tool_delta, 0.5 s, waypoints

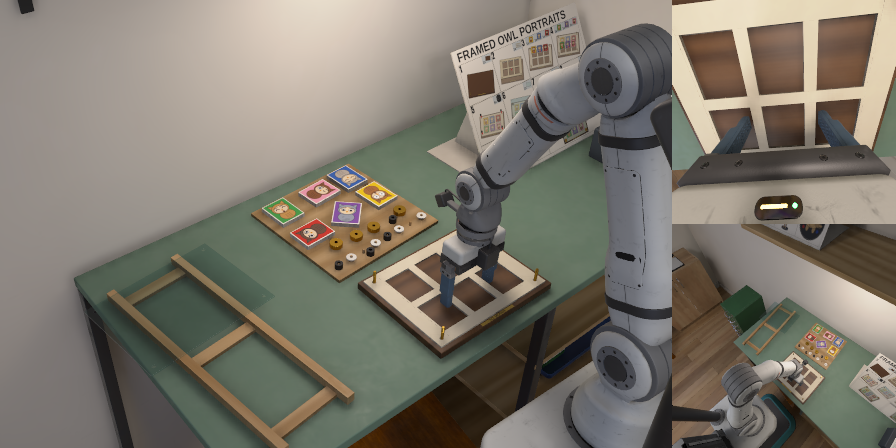R 240 1004 1069, -1 100 -1, 79 1 62, 95. Base. Camera 1032, 0 63 78, 100 0 0

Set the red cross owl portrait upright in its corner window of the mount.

R504498468500500497467 B500500500
